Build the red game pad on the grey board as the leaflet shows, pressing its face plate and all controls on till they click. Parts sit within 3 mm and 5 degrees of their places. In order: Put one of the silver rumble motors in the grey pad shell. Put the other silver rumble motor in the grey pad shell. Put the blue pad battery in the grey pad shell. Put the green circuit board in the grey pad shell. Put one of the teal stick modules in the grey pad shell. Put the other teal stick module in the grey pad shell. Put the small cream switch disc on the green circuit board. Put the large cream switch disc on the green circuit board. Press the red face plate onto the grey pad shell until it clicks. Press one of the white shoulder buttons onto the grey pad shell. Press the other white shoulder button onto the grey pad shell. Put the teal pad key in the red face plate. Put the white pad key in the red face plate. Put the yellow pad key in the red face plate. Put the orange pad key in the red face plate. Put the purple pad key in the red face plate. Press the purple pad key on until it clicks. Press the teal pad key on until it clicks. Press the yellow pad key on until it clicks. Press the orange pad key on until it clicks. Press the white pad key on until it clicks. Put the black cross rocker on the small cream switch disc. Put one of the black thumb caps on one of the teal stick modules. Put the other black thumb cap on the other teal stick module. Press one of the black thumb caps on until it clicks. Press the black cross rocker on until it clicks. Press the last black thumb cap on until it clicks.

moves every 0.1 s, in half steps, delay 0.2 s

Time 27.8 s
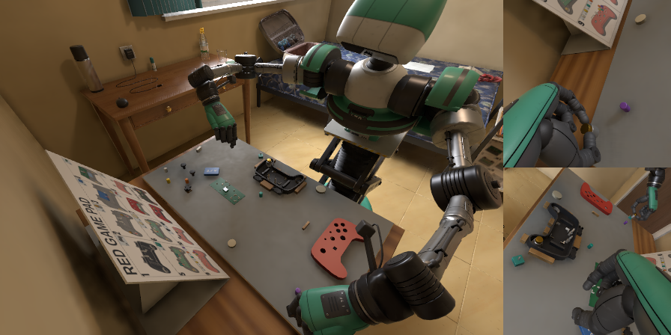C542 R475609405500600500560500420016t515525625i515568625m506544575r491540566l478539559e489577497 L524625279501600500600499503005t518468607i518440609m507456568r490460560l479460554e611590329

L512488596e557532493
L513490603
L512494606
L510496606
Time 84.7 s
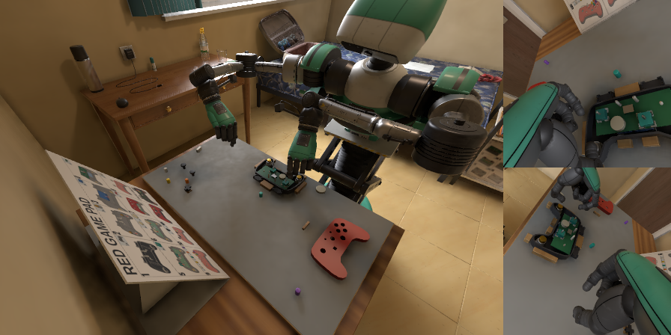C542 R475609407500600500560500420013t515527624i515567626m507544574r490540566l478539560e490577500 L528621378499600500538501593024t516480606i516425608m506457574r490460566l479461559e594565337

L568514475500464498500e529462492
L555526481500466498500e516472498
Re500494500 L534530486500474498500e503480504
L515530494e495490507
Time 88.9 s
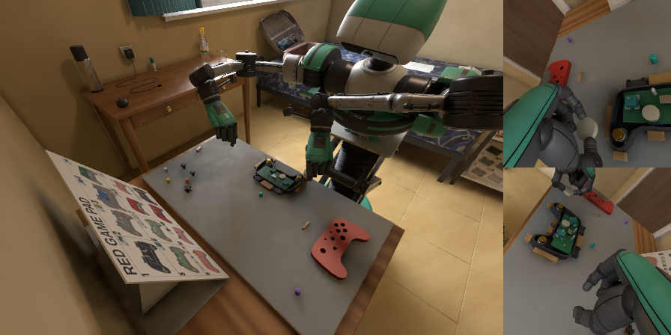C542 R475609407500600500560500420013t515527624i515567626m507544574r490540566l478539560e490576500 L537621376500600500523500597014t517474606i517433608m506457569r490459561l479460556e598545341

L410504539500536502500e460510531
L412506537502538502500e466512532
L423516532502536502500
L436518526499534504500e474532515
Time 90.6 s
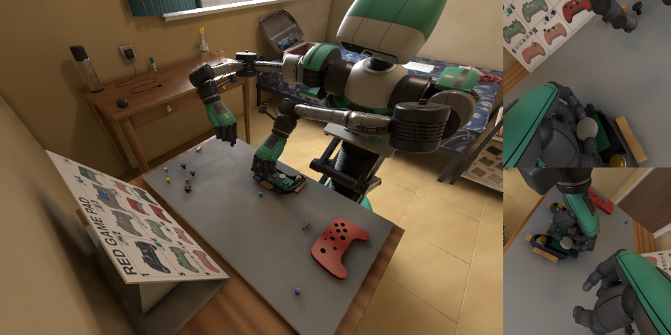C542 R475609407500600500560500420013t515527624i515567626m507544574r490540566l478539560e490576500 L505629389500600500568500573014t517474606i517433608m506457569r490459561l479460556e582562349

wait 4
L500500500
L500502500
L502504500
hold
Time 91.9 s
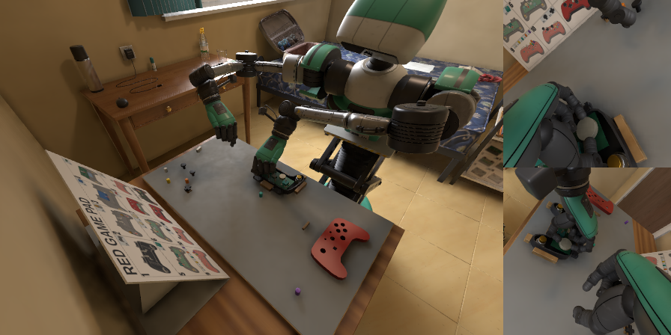C542 R475609407500600500560500420013t515527624i515567626m507544574r490540566l478539560e490576500 L505631389500600500568500573014t517474606i517433608m506457569r490459561l479460556e582563349

Lt500499500i500501500
Lt500501500i500499500
Lt500502500
Lt500503500i500498500
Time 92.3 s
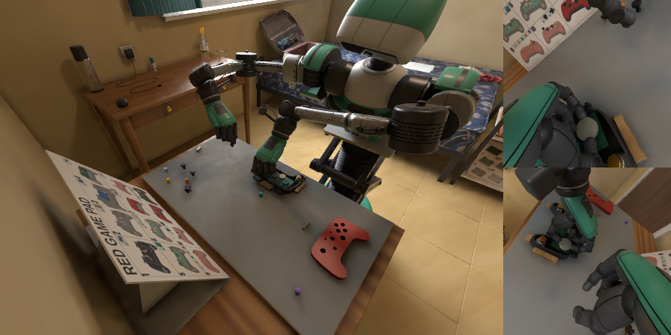C542 R475609407500600500560500420013t515527624i515567626m507544574r490540566l478539560e490576500 L505631389500600500568500573015t517475607i517433608m506457569r490459561l479460556e582563349

Lt500503500i500497500
Lt499504500i499495500
Lt499502500i499495500
Li499496500
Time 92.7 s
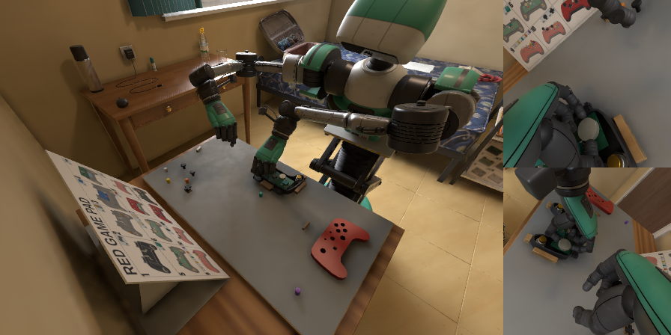C542 R475609407500600500560500420013t515527624i515567626m507544574r490540566l478539560e490576500 L505631389500600500568500573019t517478607i517430608m506457569r490459561l479460556e582563349

hold
hold
L500494500
L500486500
L500476500m500500501r500500501l500500501
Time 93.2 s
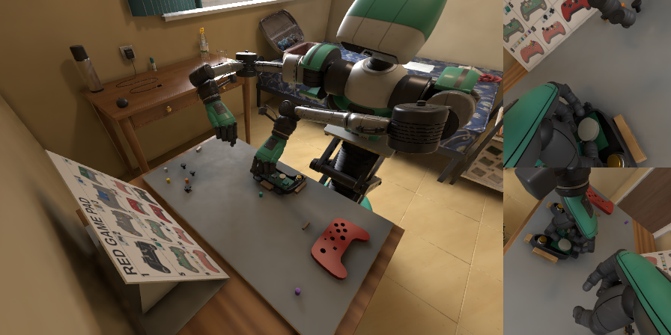C542 R475609407500600500560500420013t515527624i515567626m507544574r490540566l478539560e490576500 L505631389500600500568500573023t516480607i516426607m506457569r490459561l479460556e582563349

L500470500i500501500m500500503r500500502l500500502
L502464500m500500504r500501503
L502464500r500501503
L500474500t501500500m500500502l500500501
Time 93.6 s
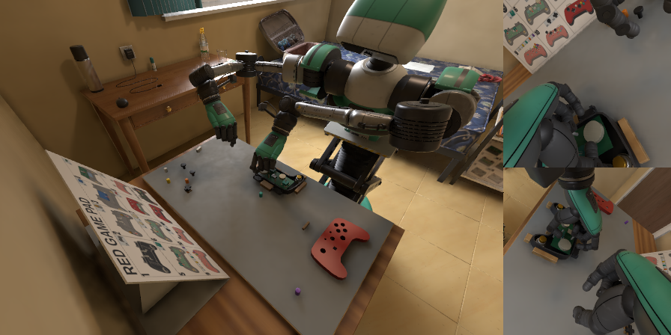C542 R475609407500600500560500420013t515527624i515567626m507544574r490540566l478539560e490576500 L505626389499600500568500573023t516480607i516426608m506457570r490459562l478460557e583561349

Lr500500502
hold
Ll501501501
hold
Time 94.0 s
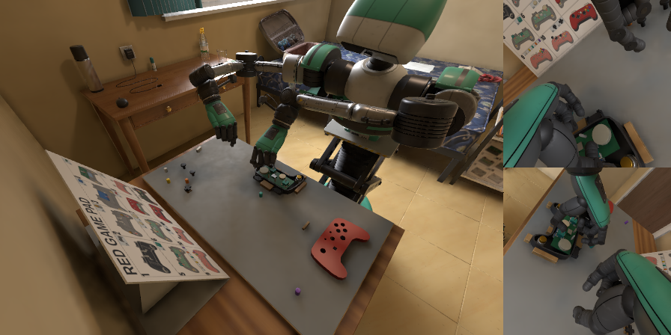C542 R475609407500600500560500420013t515527624i515567626m507544574r490540566l478539560e490576500 L505621389500600500568500573023t517480607i516426608m506457574r491460566l478460558e583559349

Lt500502504i500497506m500500505l500501501
Lt501510513i501487515m499495523
Lt501521517i503476516m498471544
Lt498529512i505474510m499448544
Lt499522504i505485503m499444527
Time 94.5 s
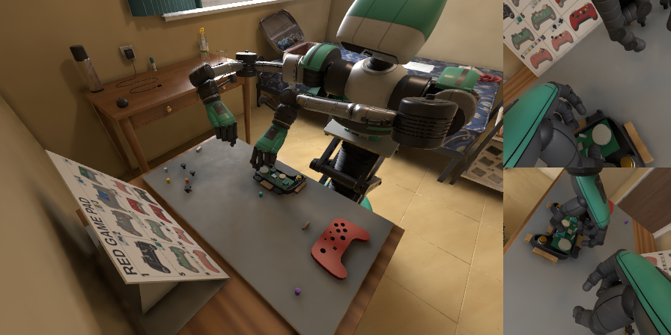C542 R475609407500600500560500420013t515527624i515567626m507544574r490540566l478539560e490576500 L505621389500600500568500573028t517482612i516422615m506457581r491460566l479461559e583559349

Lt498511499i505494500m502465507
Lt499504499i503498499m502483500
hold
hold
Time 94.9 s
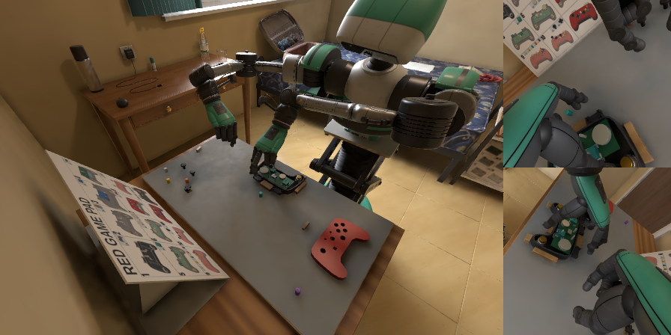C542 R475609407500600500560500420013t515527624i515567626m507544574r490540566l478539560e490576500 L505621389500600500568500573096t516510624i523397625m505398625r491460566l478461559e583559349

L507492491500516500500t500491501i500507501m500505500
L515484478500532500500t500490501i500509501m500510500e537486464
L528482459500542500500t500492501i500508501m500505500
L540484441500546500500t500497500i500504500m500505500
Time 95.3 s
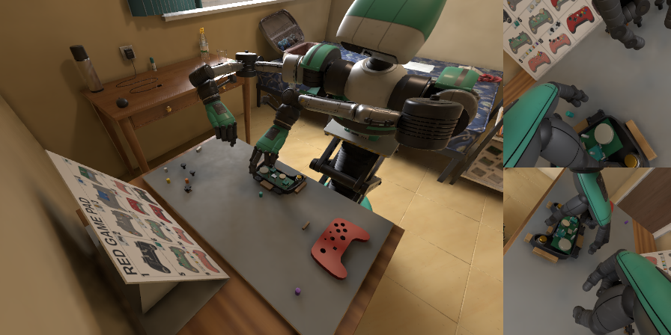C542 R475609407500600500560500420013t515527624i515567626m507544574r490540566l478539560e490576500 L506620388500600500574500567094t515507624i524399625m506397625r491460566l478461559e585559347

L550486424502550500500t500496500i500502500m500502500r499500499
L556490412502554500500i500502500r499500498l501500498e622512429
L561492407500554500500t500501500i500499500m500501500r499500500l501500500e629514442
L561494407500552500500t500502500i500499500m500501500r500500501e620518459
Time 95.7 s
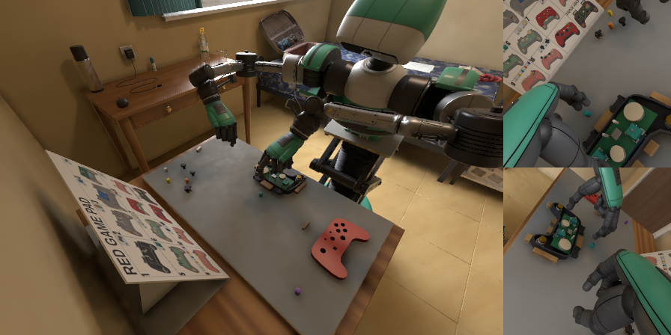C542 R475609407500600500560500420013t515527624i515567626m507544574r490540566l478539560e490576500 L515617374500600500593500537081t515500624i523405625m506403625r490460566l478461559e603558333

L561498407500552498500l500500501e615526471
L561500407500552498500e601528483
L559502407502552500500e586530491
L559502407502552500500
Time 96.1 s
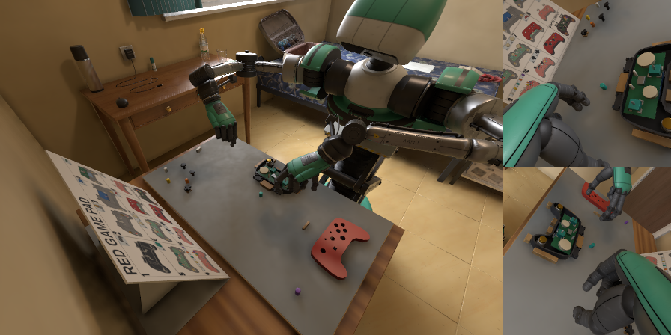C542 R475609407500600500560500420013t515527624i515567626m507544574r490540566l478539560e490576500 L527616356500600499600500503082t515502624i524404625m506404625r490460566l479461559e629562323

L561508407500554498500
L556508410498556500500
L546514427500554500500
L535516446500548498500
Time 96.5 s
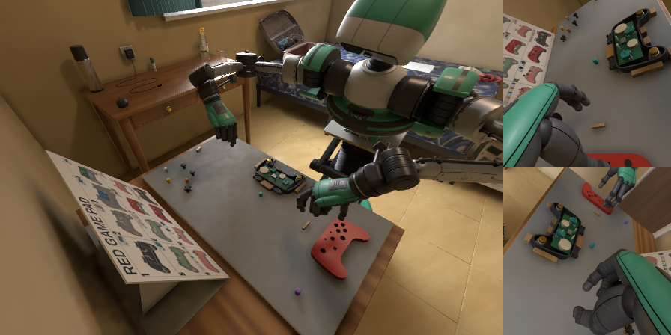C542 R475609407500600500560500420013t515527624i515567626m507544574r490540566l478539560e490576500 L542617333500600500591500459082t515502624i524404625m506404625r490460566l479461559e645569322

L520520468498536498500e482506498
L508522487498522498500
L503514496500510498500
hold
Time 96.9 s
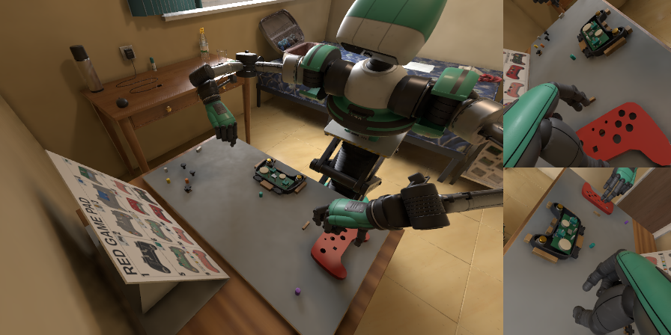C542 R475609407500600500560500420013t515527624i515567626m507544574r490540566l478539560e490576500 L548621323500600499574500433082t515502624i524404625m506404625r490460566l479461559e646574322

hold
L500510500498500500500
L498520500
L498524502
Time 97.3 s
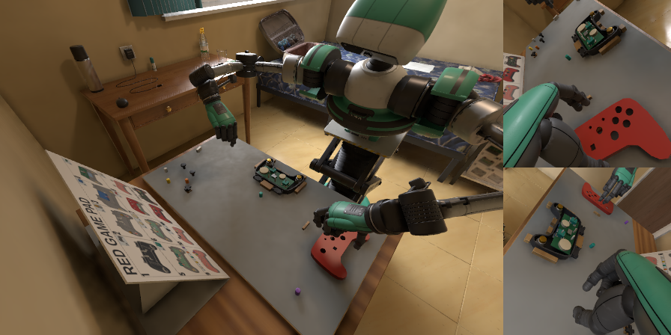C542 R475609407500600500560500420013t515527624i515567626m507544574r490540566l478539560e490576500 L549623323500600500573500431082t515502624i524404625m506404625r490460566l479461559e645574322

L500524502
L500522500
L500520500
L500514500
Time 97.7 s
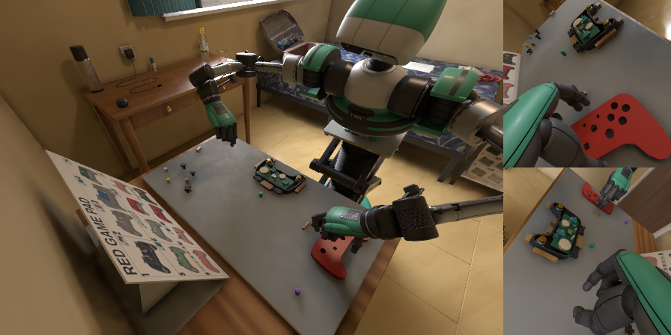C542 R475609407500600500560500420013t515527624i515567626m507544574r490540566l478539560e490576500 L548628323501600499572499431082t515502624i524404625m506404625r490460566l479461559e644576322

L500508500
L500504500
hold
hold
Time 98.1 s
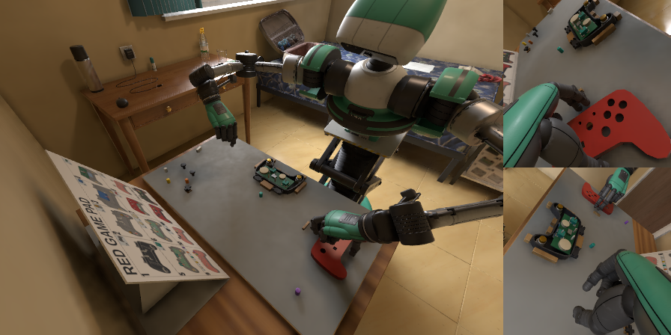C542 R475609407500600500560500420013t515527624i515567626m507544574r490540566l478539560e490576500 L548631323500600499572499431082t515502624i524404625m506404625r490460566l479461559e644577322

Lt500497500i500503500m500503500
Lt500495500i500506500m500505500
Lt500495500
Lt500495500i500505500m500505500
Lt500495500i500506500m500505500
Lt500495500m500505500
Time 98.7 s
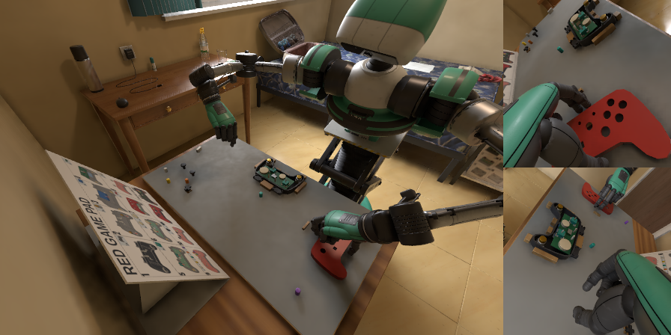C542 R475609407500600500560500420013t515527624i515567626m507544574r490540566l478539560e490576500 L548631323500600499572499431073t515497624i523410625m506408625r490460566l479461559e644577322

Lt500495500i500505500m500505500
Lt499500500i500501500m500505500
Lt500501500m500505500
Lt500499500m500501500
Lt501491500i500504500m500502500r500500499l500500499
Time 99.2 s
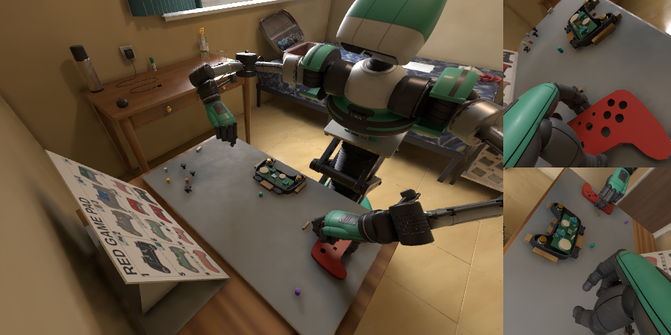C542 R475609407500600500560500420013t515527624i515567626m507544574r490540566l478539560e490576500 L548631323500600499572499431064t515494624i524414625m506414625r490460566l479461559e644577322

Lt501483499i500507500m500505499r500500497l501500497
L500498500t501480499i499509500m500507499
L500492500m500508499r500500497
L500482500t501481498i499511499m500510498r500500497l501499497
L502470502
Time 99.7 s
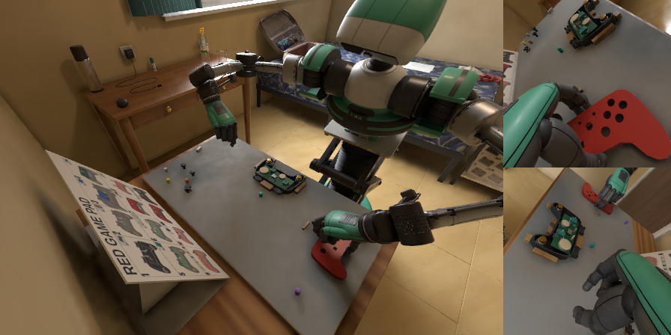C542 R475609407500600500560500420013t515527624i515567626m507544574r490540566l478539560e490576500 L548631323500600499573499431061t515491624i524415625m506415625r490460564l479461557e644577322

L500460502500498500500r500500497
L497454506500490500500m500509499r500500497l500500498e508478501
L494456513500478500500e514474502
L481466534500462500500r500499497l500500498
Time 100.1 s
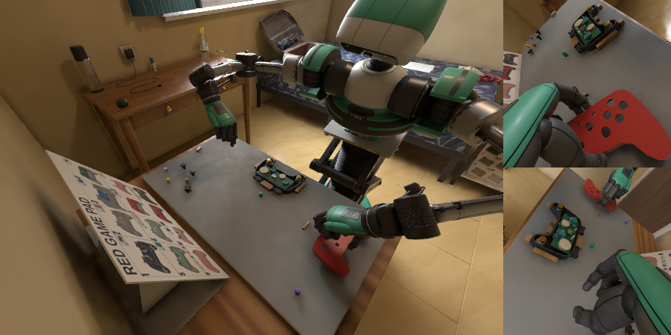C542 R475609407500600500560500420013t515527624i515567626m507544574r490540566l478539560e490576500 L548625323500600499573499432061t515492624i523416625m506416625r490460561l479460554e644576322

L468476556500448500500
L458484575500442500500
L453488585500442500500r500499499l500499499
L450492590500442502500
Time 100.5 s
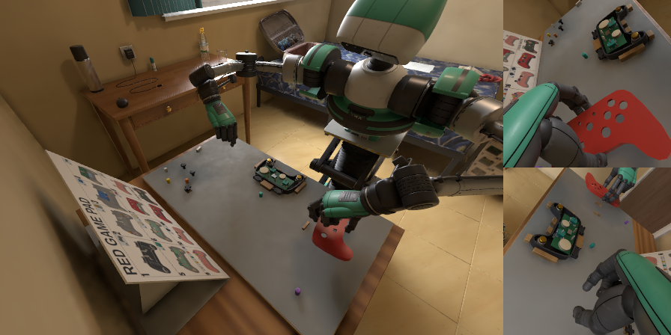C542 R475609407500600500560500420013t515527624i515567626m507544574r490540566l478539560e490576500 L544618330501600499589499454061t515492624i524416625m507416625r490459558l479460552e647571323

L449494594500442502500e437458504
L447498596502442500500r499499499l500499499
L447500596502442500500
L447502594500440502500
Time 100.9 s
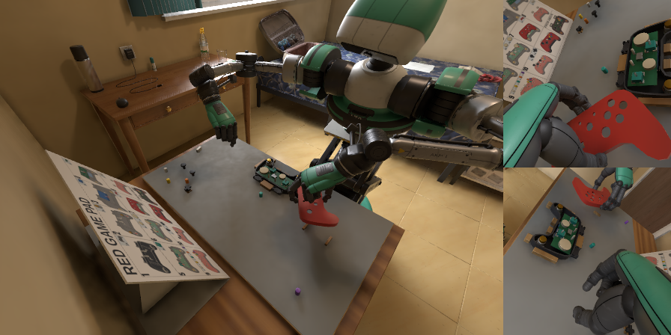C542 R475609407500600500560500420013t515527624i515567626m507544574r490540566l478539560e490576500 L533616349501600499600499496061t515492624i524416625m507416625r490459557l478459551e638564323

L450504588498440502500e375474542
L455506579500446502500e384478551
L463508568500452502500
L473510549500458500500
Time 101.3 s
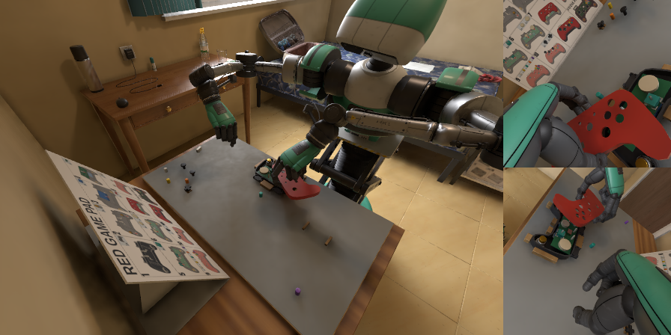C542 R475609407500600500560500420013t515527624i515567626m507544574r490540566l478539560e490576500 L521617369500600500592500539061t515492624i524416625m507416625r490458556l478458551e613557328

L481510534500466500500
L489510521500474500500
L494508511500480500500
L497504504500488500500
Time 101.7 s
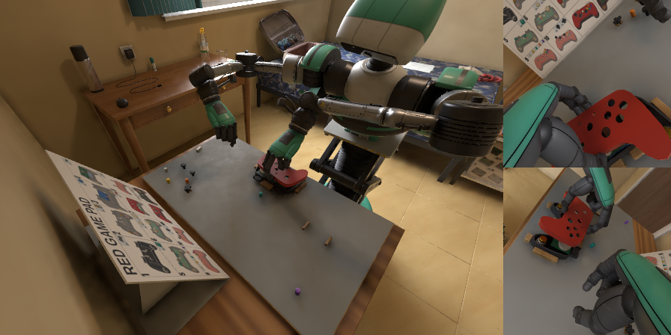C542 R475609407500600500560500420013t515527624i515567626m507544574r490540566l478539560e490576500 L515619380500600500575500566061t515492624i524416625m507416625r490458556l478458551e595556339

L500502502
L502500500
hold
hold
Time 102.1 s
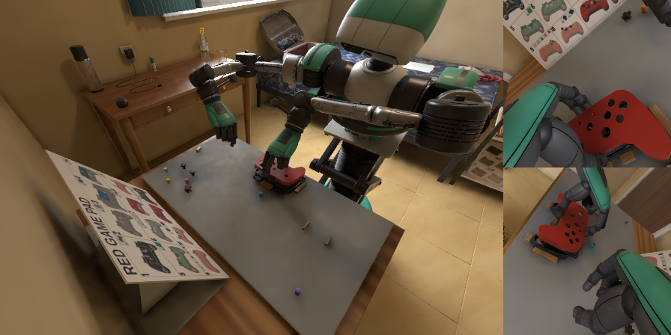C542 R475609407500600500560500420013t515527624i515567626m507544574r490540566l478539560e490576500 L514620382500600500569500573061t515492624i524416625m507416625r490458556l478458551e591557341

L502502502
L502506502
L502510502
L502508500
L502504500
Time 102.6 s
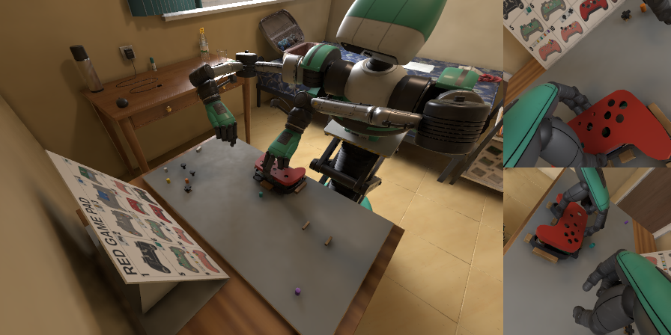C542 R475609407500600500560500420013t515527624i515567626m507544574r490540566l478539560e490576500 L514621382500600500569501573061t515492624i524416625m507416625r490458556l478458551e591557341

hold
hold
L500500500
L500502500
L500504500
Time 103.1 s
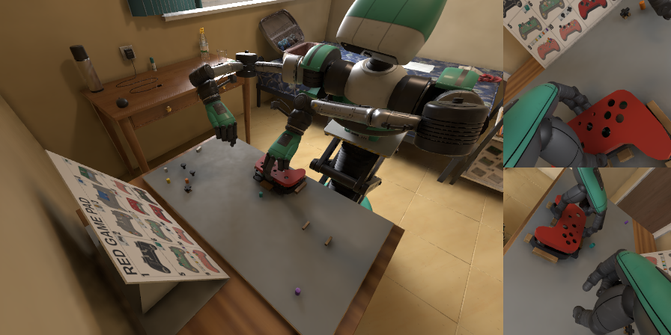C542 R475609407500600500560500420013t515527624i515567626m507544574r490540566l478539560e490576500 L514622382500600500569500573061t515492624i524416625m507416625r490458556l478458551e591558341

L500506500
L500508500
L500508500
L500508502
